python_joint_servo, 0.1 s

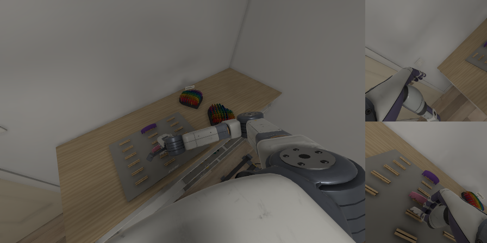R joints 47 39 -85 121 14 -79 79, 440 -84 71, -1 0 -100, 99 11 -1, 0, tips 16 40 124, 21 52 122, 5 52 123, -10 41 67, -21 38 63. L joints -51 79 97 111 93 -99 10, 357 513 489, 0 0 -100, -100 0 0, 96, tips 15 12 123, 21 -106 124, 4 -106 125, -13 -107 122, -28 -104 102. Torso joints 831. Base. Head -26 50. Camera 119 -34 688, 57 -28 -77, -44 -90 0
right.servo_j([0.814, 0.681, -1.479, 2.103, 0.243, -1.375, 1.378])
right.gripper.move(0.000)
right.move_thumb(0.016, 0.040, 0.124)
right.move_index(0.021, 0.052, 0.122)
right.move_middle(0.005, 0.052, 0.123)
right.move_ring(-0.010, 0.041, 0.067)
right.move_little(-0.021, 0.038, 0.063)
left.servo_j([-0.886, 1.375, 1.698, 1.934, 1.624, -1.728, 0.172])
left.gripper.move(0.096)
left.move_thumb(0.015, 0.012, 0.123)
left.move_index(0.021, -0.106, 0.124)
left.move_middle(0.004, -0.106, 0.125)
left.move_ring(-0.013, -0.107, 0.122)
left.move_little(-0.028, -0.104, 0.102)
torso.move(0.831)
base.move(0.000, 0.000, 0.000)
head.move(-0.460, 0.879)

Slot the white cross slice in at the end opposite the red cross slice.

right.servo_j([0.798, 0.767, -1.419, 2.154, 0.266, -1.440, 1.469])
right.move_thumb(0.017, 0.051, 0.120)
right.move_index(0.021, 0.046, 0.119)
right.move_middle(0.005, 0.047, 0.121)
right.move_ring(-0.011, 0.040, 0.067)
left.servo_j([-0.886, 1.375, 1.699, 1.938, 1.624, -1.729, 0.174])
head.move(-0.459, 0.879)
